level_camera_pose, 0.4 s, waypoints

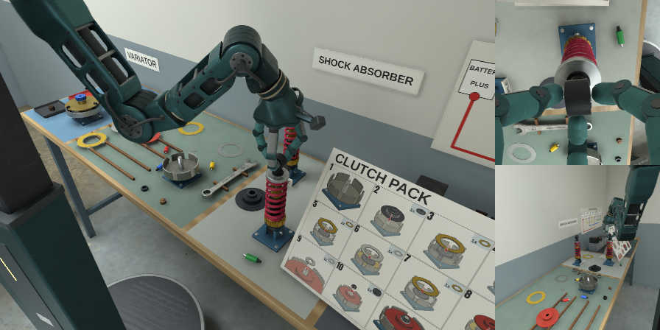R 59 401 565, 0 100 0, -97 0 -26, 28, tips 0 -23 151, 21 12 152, -17 10 151. Base. Camera 1442, 0 60 80, 100 0 0
R515600391500600500403500474028t500500500i500500500m500500500 B500500500

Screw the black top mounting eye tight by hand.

R515599391500600500403500474039t500495500i503502500m495503501
